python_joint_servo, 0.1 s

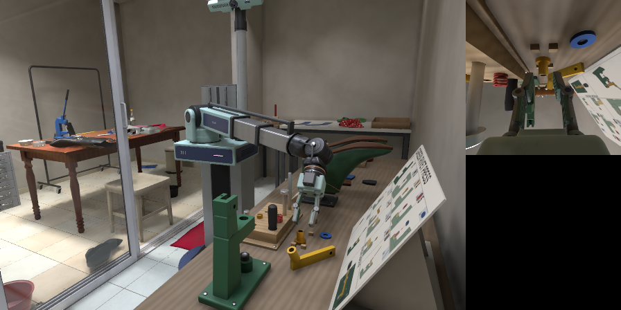R joints -62 84 138 138 -43 -67 74, 555 645 54, 71 -1 -71, 1 100 0, 33. Torso joints 597. Base. Camera 1337 843 420, -86 -46 -22, -46 89 -3
arm.servo_j([-1.083, 1.472, 0.138, 0.138, -0.753, -1.165, 1.291])
arm.gripper.move(0.033)
torso.move(0.597)
base.move(0.000, 0.000, 0.000)

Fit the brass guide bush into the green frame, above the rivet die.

arm.servo_j([-1.072, 1.461, 0.140, 0.140, -0.754, -1.149, 1.292])
